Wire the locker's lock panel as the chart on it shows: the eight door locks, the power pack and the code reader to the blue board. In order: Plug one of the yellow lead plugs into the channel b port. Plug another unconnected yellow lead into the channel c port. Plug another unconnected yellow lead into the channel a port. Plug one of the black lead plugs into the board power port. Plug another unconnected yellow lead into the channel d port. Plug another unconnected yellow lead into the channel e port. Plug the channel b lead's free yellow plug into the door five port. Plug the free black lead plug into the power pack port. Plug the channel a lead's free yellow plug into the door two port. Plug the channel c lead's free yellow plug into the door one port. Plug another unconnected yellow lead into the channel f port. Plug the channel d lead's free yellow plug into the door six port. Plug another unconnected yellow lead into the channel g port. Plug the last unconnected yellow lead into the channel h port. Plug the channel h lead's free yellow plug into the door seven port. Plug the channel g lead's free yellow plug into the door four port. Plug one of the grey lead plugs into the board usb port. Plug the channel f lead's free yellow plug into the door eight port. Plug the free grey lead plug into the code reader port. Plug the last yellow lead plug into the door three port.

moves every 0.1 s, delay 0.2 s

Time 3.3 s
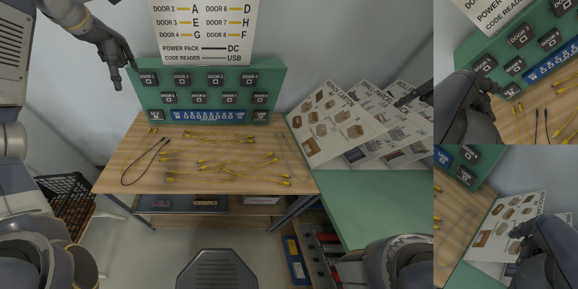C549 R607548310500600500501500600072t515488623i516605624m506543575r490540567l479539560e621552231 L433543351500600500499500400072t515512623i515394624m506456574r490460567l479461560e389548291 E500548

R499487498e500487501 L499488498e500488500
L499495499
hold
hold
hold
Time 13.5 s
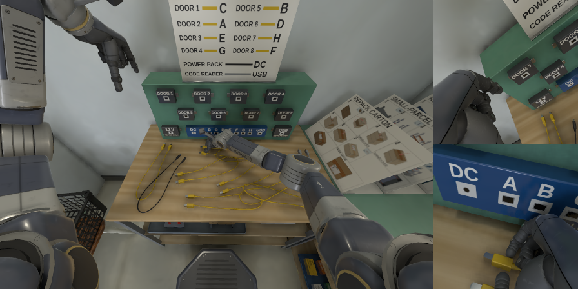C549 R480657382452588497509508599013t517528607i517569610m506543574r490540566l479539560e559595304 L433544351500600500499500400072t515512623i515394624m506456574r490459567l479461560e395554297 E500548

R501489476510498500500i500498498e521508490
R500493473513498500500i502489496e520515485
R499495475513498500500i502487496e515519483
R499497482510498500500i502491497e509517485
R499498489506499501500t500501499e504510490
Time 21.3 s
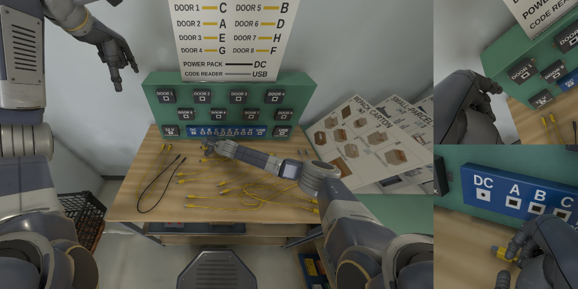C549 R480651377448585509504492600008t517530605i518562606m506544574r490540565l479539559e569595301 L433544351500600500499500400072t515512623i515394624m506456574r490459567l479461560e395554297 E500548

R501498499
hold
hold
R501502501501500499500
R500505505502500498500
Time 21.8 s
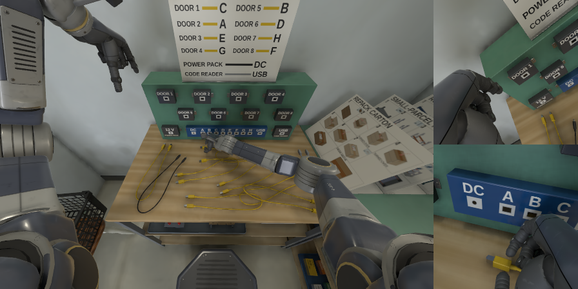C549 R480651379448585509507494600011t517528606i517566608m506544574r490540566l479539559e568595302 L433544351500600500499500400072t515512623i515394624m506456574r490459567l479461560e394554297 E500548

R500508509503501497500
R500511511504501497500
R499514509503501497500
R500516505
R502513503
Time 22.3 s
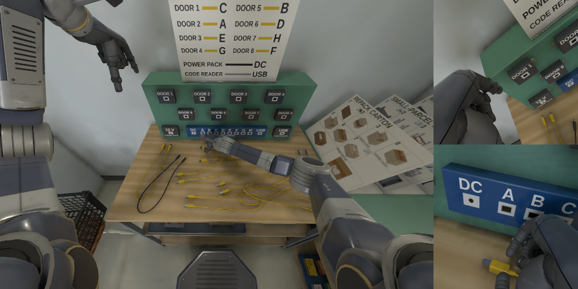C549 R479656384452587514508489599011t517528606i518565607m506544574r490540566l479539559e562596302 L433544351500600500499500400072t515512623i515394624m506456574r490459567l479461560e394554297 E500548

R503509502t500502500i500499501
R502505502500500500500t500505500i500496501
R500502499
Rt500504500i501494500
Ri501494500
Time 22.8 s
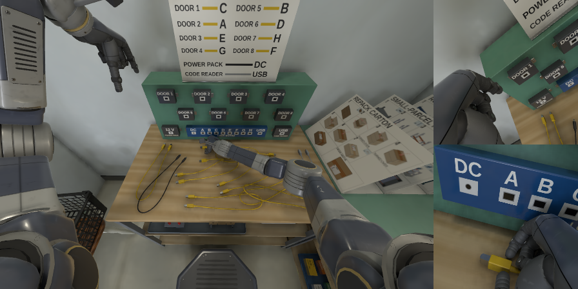C549 R480661385453587515508488599007t517531607i518562608m506544574r490540566l479539559e560599301 L433544351500600500499500400072t515512623i515394624m506456574r490459567l479461560e395554297 E500548

R501499498t500502500i501494500
Rt501503497i501495496m500500499r500500499
Rt502512492i502488491m500500497r500500497l500500498
Rt503520487i504482486
Rm500500497r500500497l501500497
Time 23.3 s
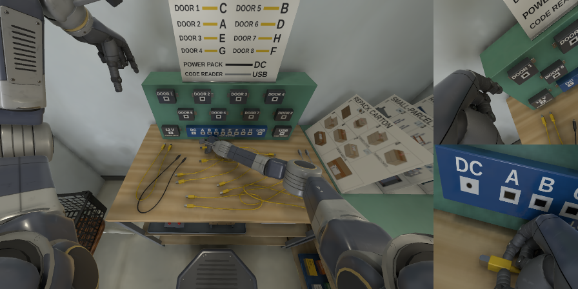C549 R480661385453587515508488599002t518533606i518557608m506544573r490540565l479539559e560599301 L433544351500600500499500400072t515512623i515394624m506456574r490459567l479461560e395554297 E500548

Rt503522486i505480486m500500497r500500497
R501497498m500500497r500500497l501501498
R501494496t502522486i505479486m500500497r500500497l500500498
R501490491500501501500m500500497r500500497l500500498e508497500
R501486486499501501500e511498499
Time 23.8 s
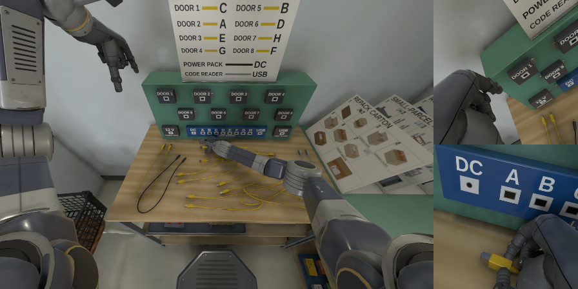C549 R480660384453587515508488599002t518534607i518557608m507544569r490540561l479540555e561599301 L433544351500600500499500400072t515512623i515394624m506456574r490459567l479461560e395554297 E500548

R502485484496503504500m500500497r500501497l500501498e512500497
R502485484492507508500
R503487488488511513500m500500497l500501498
R503489493484514518500
R504491497481516520500m500501498r499501499l500501499
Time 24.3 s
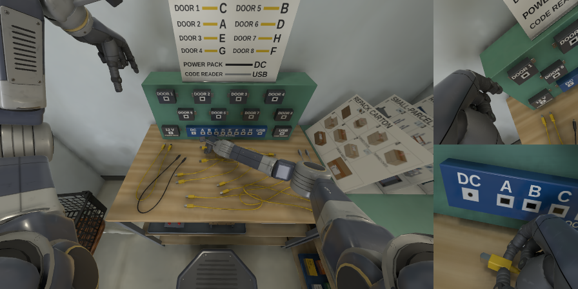C549 R480653377446583511517497599002t518534607i518557609m507544565r490541557l479541552e567600299 L433544351500600500499500400072t515512623i515394624m506456574r490459567l479461560e394554297 E500548

R504492498480517522500e503504497
R505492499479518522500
R505492499479518522500r500502499
R504492499479518522500
R504493498479518522500t503523485i505478484
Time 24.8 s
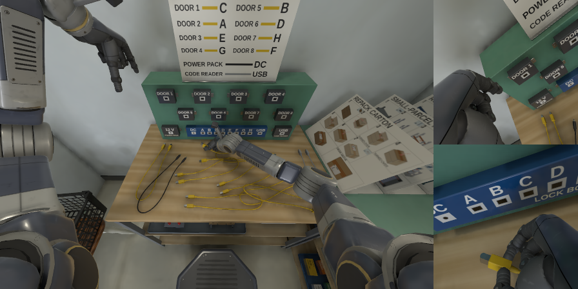C549 R481647376417555508540549578002t518534607i518557609m507545562r490542556l478542551e569603296 L433544351500600500499500400072t515512623i515394624m506456574r490459567l479461560e394554297 E500548

R504493498480518522500
R504493498480518523500e500509492
R503492497480518523500
R502492497479518522500
R502494498480517521500
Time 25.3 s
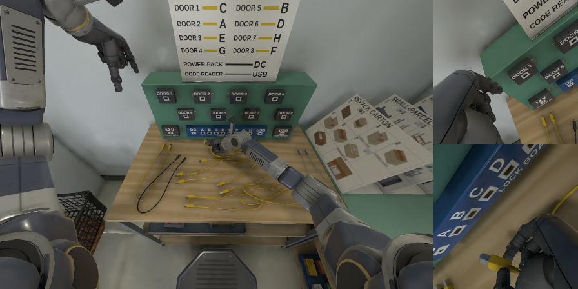C549 R482642376405522524530588537002t518534607i519557609m507545562r490543555l478542551e569609290 L433544351500600500499500400072t515512623i515394624m506456574r490459567l479461560e394554297 E500548

R501495501482516519500
R501498504486513516500
R501501507490509512500
R501503508494505507500
R500503508
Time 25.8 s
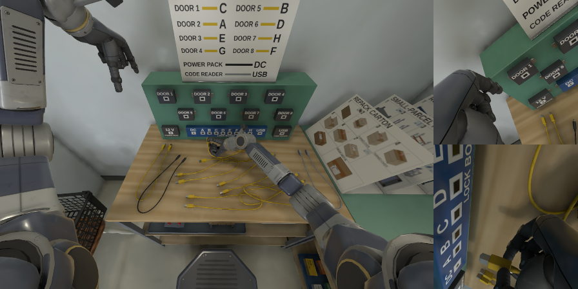C549 R483640378411502545505600504002t518534607i519557609m507545562r490543555l478542551e566614287 L433544351500600500499500400072t515512623i515394624m506456574r490459567l479461560e394554297 E500548

R500501505
R501500501
R501499499500501500500
R501499498
hold
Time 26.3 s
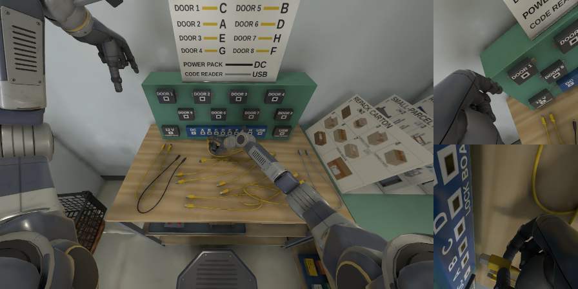C549 R483641382412501548501600501002t518534607i519557609m507545562r490543555l478542551e565613288 L433544351500600500499500400072t515512623i515394624m506456574r490459567l479461560e394554297 E500548

hold
hold
hold
R501500502500500499500
R502501506501500498500
R502501510501500498500e497491511
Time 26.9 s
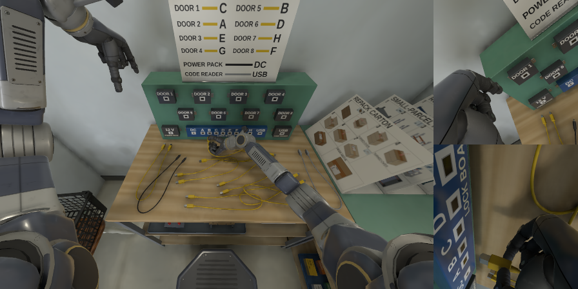C549 R483641382412501548502600500002t518534607i519557609m507545562r490543555l478542551e565613289 L433544351500600500499500400072t515512623i515394624m506456574r490459567l479461560e394554297 E500548

R502501513501501498500
R502500513
R501499511
R500499507
R501499505
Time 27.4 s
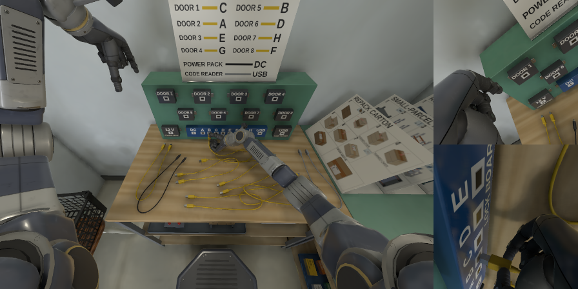C549 R484642389413503548504600502002t518534607i519557609m507545562r490543555l478542551e562609293 L433544351500600500499500400072t515512623i515394624m506456574r490459567l479461560e394554297 E500548

hold
hold
R501498501
hold
hold
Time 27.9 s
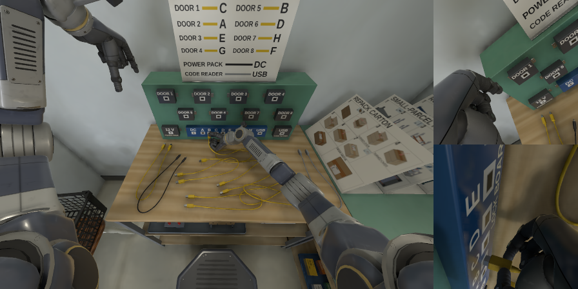C549 R484642390413503549504600502002t517534607i519557609m507545562r490543555l478542551e561608295 L433544351500600500499500400072t515512623i515394624m506456574r490459567l479461560e394554297 E500548

R501497503
R502496505
R502496507
R502496508
R503496509
R503496510
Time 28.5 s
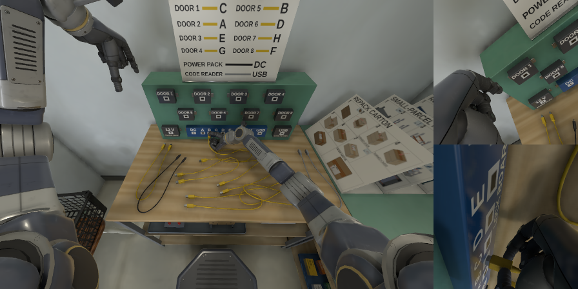C549 R484642392412503548504600501002t516534606i518557609m507545562r490543555l478542551e560607296 L433544351500600500499500400072t515512623i515394624m506456574r490459567l479461560e395554297 E500548

R502495510
R502495509
R503496508
R502497505
R502498503
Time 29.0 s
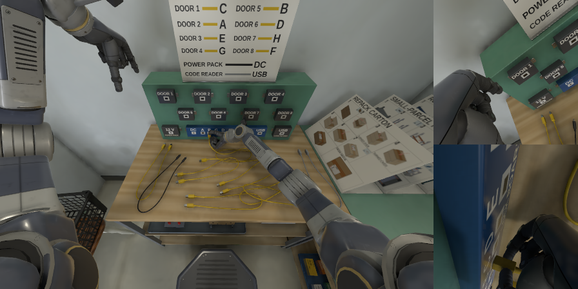C549 R484641393412503548504600501002t515534606i518558609m507545562r490543555l478542551e559606297 L433544351500600500499500400072t515512623i515394624m506456574r490459567l479461560e395554297 E500548

R501498501
R501498500
hold
hold
hold
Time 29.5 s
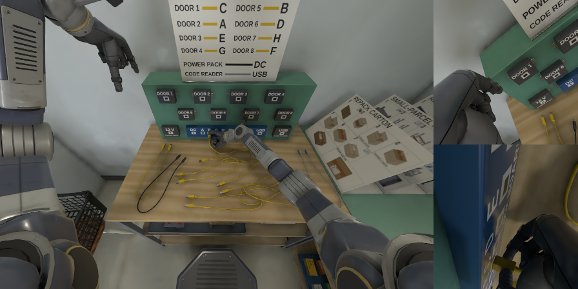C549 R484641393413503549504600501002t515534606i519557609m507545562r490543555l478542551e559606296 L433544351500600500499500400072t515512623i515394624m506456574r490459567l479461560e394554297 E500548

Rt502512494i502487493
R501498500t499500500i500499500
Rt500498500i500501500
Rt500497501i500503500
Rt501496500i500504499
Rt500492500i499509499m500499503r500499502l500499501
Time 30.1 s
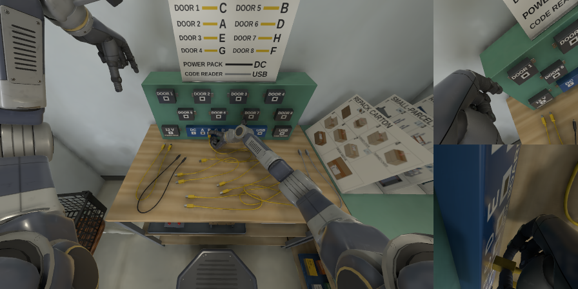C549 R484641393413503549504600502005t515532607i518560610m507545562r490543555l478542551e559606296 L433544351500600500499500400072t515512623i515394624m506456574r490459567l479461560e394554297 E500548

R501499498t501494499i499509498m500499507r500496503l500500503
Rt501497500i499506499m500499509r500499505l501498505
Rt502500500i500501499r500499504l500499503
R501500497m500500505r500500507l501498504
R504499494i500499500r500499505
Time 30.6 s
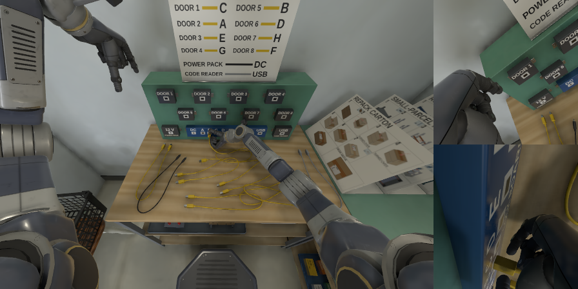C549 R484641393413503549504600502015t516526607i517569608m507543571r490541560l478540555e560606296 L433544351500600500499500400072t515512623i515394624m506456574r490459567l479461560e394554297 E500548

R508498489501499499500r500500504l501499503
R514496482503497497500
R519493475505493495500t500504500i500496500
R522489470510487492500t500503499i500497499e528507483
R520487466515481487500t501510496i502490496m500500498r500500498l500501498e528503484
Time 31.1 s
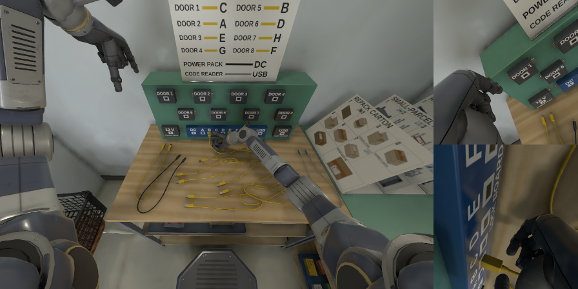C549 R490640385411505544509599506013t517527607i517567608m507543574r490540566l479539559e567611290 L433544351500600500499500400072t515512623i515394624m506456574r490459567l479461560e395554297 E500548

R510486465520475483500t500501499i500497499m499500500r499500500l500500501e522499489
R497488465523471480500t501508497i502491497m500500498r500500498l500500499
R482494466525469478500t500497502i499503502m500500502r500500501l500500502
R469499466525469478500i499504502
R459503466524470479500e493488516
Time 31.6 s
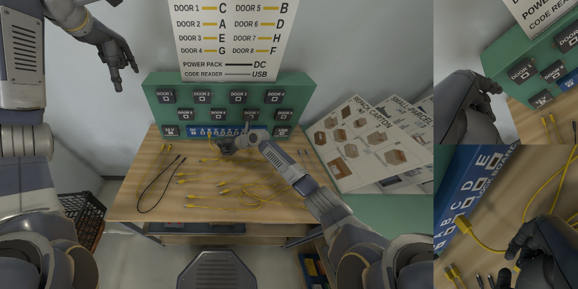C549 R491635366404528505526582551001t518535604i519558605m506543572r490540565l478539558e578610285 L433544351500600500499500400072t515512623i515394624m506456574r490459567l479461560e394554297 E500548

R453506466523470479500e487485522
R449507466523471479500e479484525
R449508466523472480500e472484525
R453510468522473482500e469484522
R460512471520476483500e468485519
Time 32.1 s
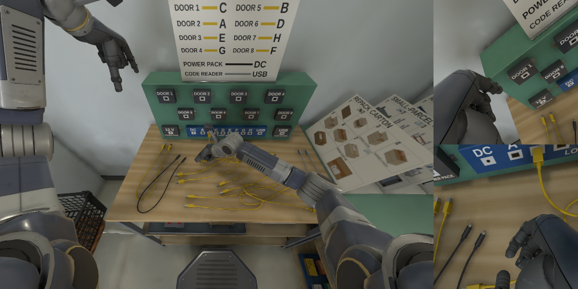C549 R466640346430568478510540591008t518530606i518564608m506543574r490540566l478539560e569603296 L433544351500600500499500400072t515512623i515394624m506456574r490459567l479461560e394554297 E500548

R470514478515481487500
R480515486510487491500
R491513494506493495500
R498510498
R501505500
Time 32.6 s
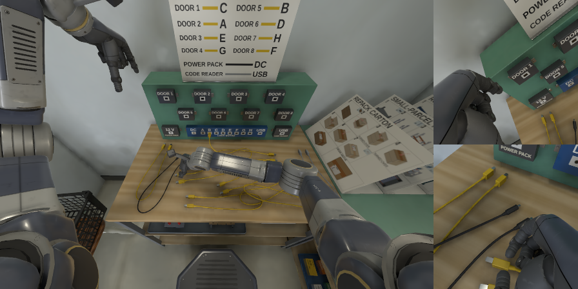C549 R452649337455587479485516598008t518530606i518564608m506543574r490540566l478539560e556598302 L433544351500600500499500400072t515512623i515394624m506456574r490459567l479461560e395554297 E500548

hold
R500499499
hold
R501500500
R501503502
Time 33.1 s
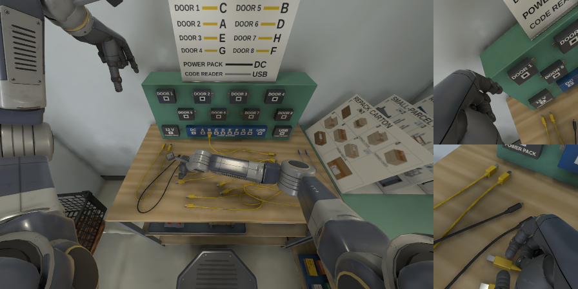C549 R452650337455587479485516598008t518530606i518564608m506543574r490540566l478539560e556599302 L433544351500600500499500400072t515512623i515394624m506456574r490459567l479461560e395554297 E500548

R501507503500499499500
R501512504
R501515505
R501516503500500499500e495502499
R501514500e496501500
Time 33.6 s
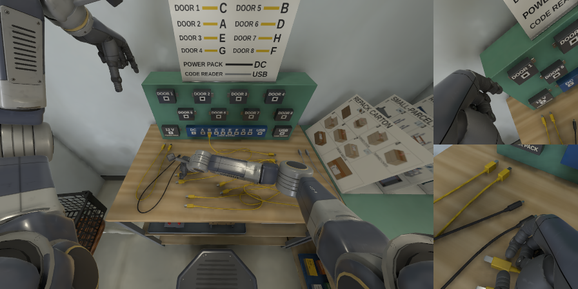C549 R452656339456587478484517597008t518530606i518564608m506543574r490540566l478539560e554600301 L433544351500600500499500400072t515512623i515394624m506456574r490459567l479461560e395554297 E500548

R501510499
R501506499t500505500i501495500
hold
R501502499i501495500
Ri500495500
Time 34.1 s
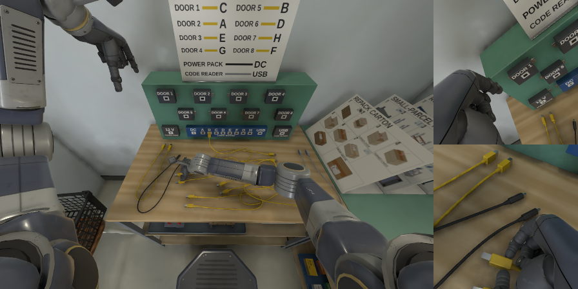C549 R452660340457587478484517597003t518533606i518560608m506543574r490540566l478539560e553601301 L433544351500600500499500400072t515512623i515394624m506456574r490459567l479461560e395554297 E500548

Rt499502499i500495498m500500499l501500499
Rt500510494i502488493m500500497r500500497l501500497
Rt502518489i504482487
R501502498t502519488i504481486m500500497r500500497l501500497
Rt502520489i505479486m500500497r500500497l501500497
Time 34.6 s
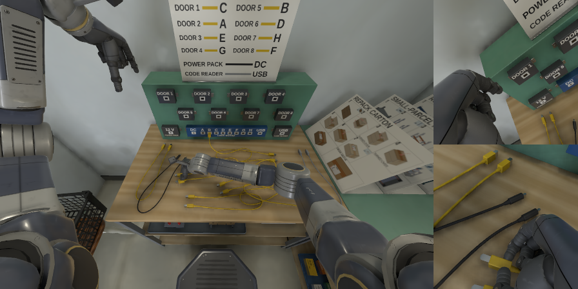C549 R452660340457588478485517597001t519535605i518559608m506543572r490540563l479539557e553601301 L433544351500600500499500400072t515512623i515394624m506456574r490459567l479461560e395554297 E500548

R501501498m500500497
R501497498i504479485m500500497r500500497l500500498
R501491498m500500497r500500497l500500498
R502482501499502502500t501518490i505480486m500500497l500500498
R505474504496504504500t500513493i503484489m500500497r500501497l500501498
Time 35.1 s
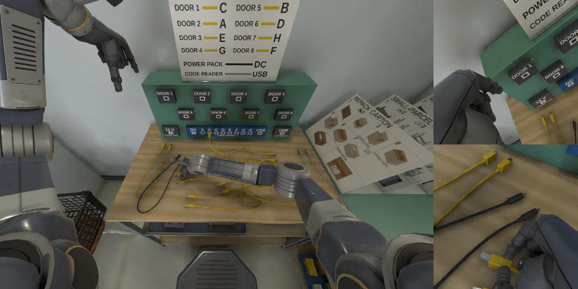C549 R452658340457587478485517597001t519535605i518559609m507544567r490540559l479539554e553601301 L433544351500600500499500400072t515512623i515394624m506456574r490459567l479461560e395554297 E500548

R509468507492508507500t499509496i502488492m500500497l500501498e511492503
R512464512488513510500t499508496m500500497e514493502
R514463516484517514500t500508496m500501498r499501499l500501499e515498499
R516464518481520517500e515502496
R518464519479522517500e514503495
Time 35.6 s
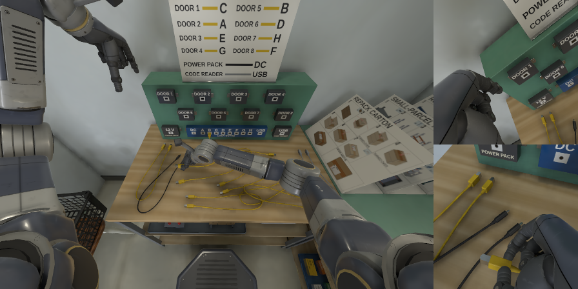C549 R456639346435571474503537593001t518535606i518559609m507544563r490541556l478541551e560598302 L433544351500600500499500400072t515512623i515394624m506456574r490459567l479461560e395554297 E500548

R518465519479522517500m500501500r500502499l500501500e511503495
R517465519480522518500e510502496
R517465518480522518500
R517465517479522518500
R516465517479522517500
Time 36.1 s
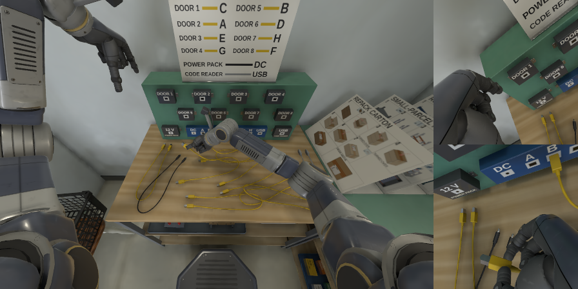C549 R465618358407535487519573565002t518535606i518559609m507545563r490543556l478542551e567600299 L433544351500600500499500400072t515512623i515394624m506456574r490459567l479461560e394554297 E500548

R515465517480522517500
R515464517480522518500e504498500
R516464516480522518500
R515464516480521517500
R513468517481520516500
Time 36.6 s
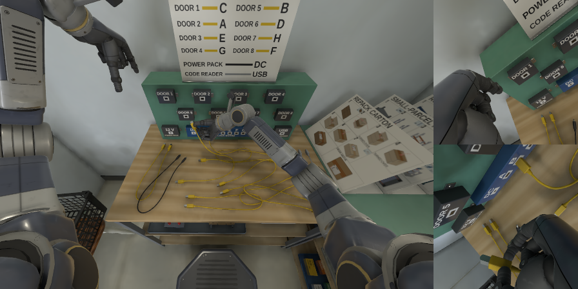C549 R472599368402506518511595529002t518535606i518559609m507545563r490543556l478542551e569600298 L433544351500600500499500400072t515512623i515394624m506456574r490459567l479461560e394554297 E500548

R510473518483518515500
R508482518488514511500
R506490516492510507500
R504496512496505504500
R502500508499502502500e499495503
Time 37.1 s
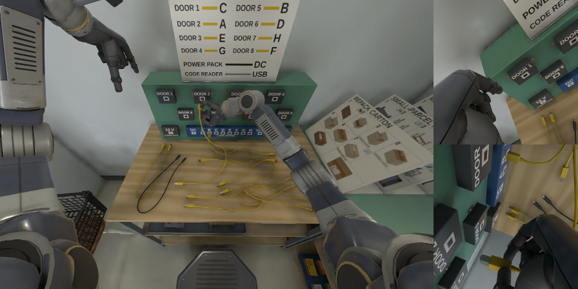C549 R478587379412493546492600501002t518535606i518559609m507545563r490543556l478542551e567598300 L433544351500600500499500400072t515512623i515394624m506456574r490459567l479461560e394554297 E500548

R501501503
R501500500500500500500
hold
hold
R500500498
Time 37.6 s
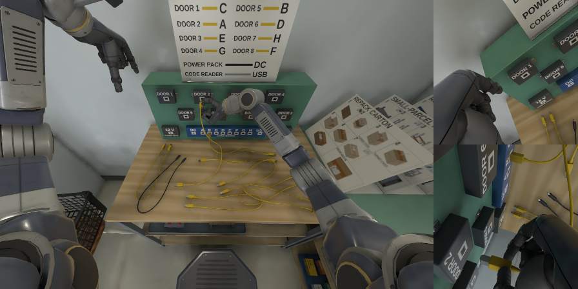C549 R478587382413492548490600499002t518535606i518559609m507545563r490543556l478542551e566597301 L433544351500600500499500400072t515512623i515394624m506456574r490459567l479461560e394554297 E500548

Rt500508497
hold
hold
hold
hold
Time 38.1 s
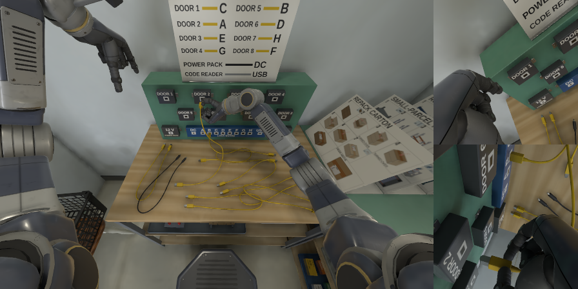C549 R478587382413492548490600499002t518535606i518558609m507545563r490543556l478542551e566597301 L433544351500600500499500400072t515512623i515394624m506456574r490459567l479461560e394554297 E500548

hold
hold
hold
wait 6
R502499502499500498500
R502499506497500497500
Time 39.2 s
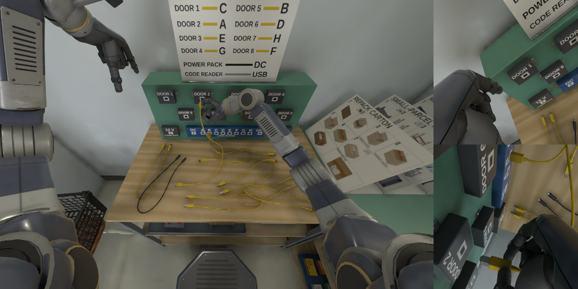C549 R478587382413492548490600499002t518535606i518558609m507545563r490543556l478542551e566597301 L433544351500600500499500400072t515512623i515394624m506456574r490459567l479461560e394554297 E500548

R502499510497501497500
R502499513497501497500
R501499512
R501499510500500499500
R501498507i503488491
